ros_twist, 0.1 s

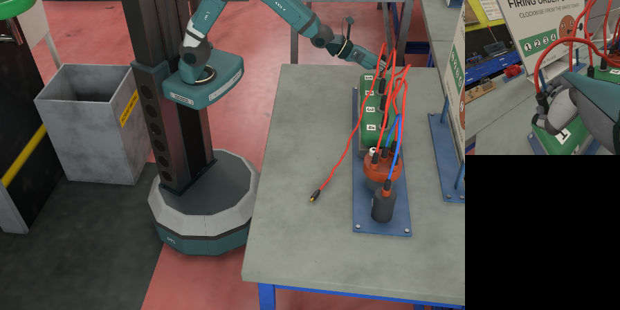R 679 242 145, 40 72 -56, 86 -50 -3, 5, tips 18 33 106, 20 59 108, 7 46 62. Base. Camera 1135 -1141 1029, -48 57 -67, 81 58 -8

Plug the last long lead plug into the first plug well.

twist: {linear: {x: 0.000, y: 0.001, z: -0.030}, angular: {x: -0.02, y: 0.04, z: -0.01}}
gripper: {position: 0.000}
thumb: {thumb_x: 0.000, thumb_y: 0.000, thumb_z: 0.000}
index: {index_x: 0.000, index_y: 0.000, index_z: 0.000}
middle: {middle_x: 0.000, middle_y: 0.000, middle_z: 0.000}
cmd_vel: {linear: {x: 0.000, y: 0.000}, angular: {z: 0.00}}
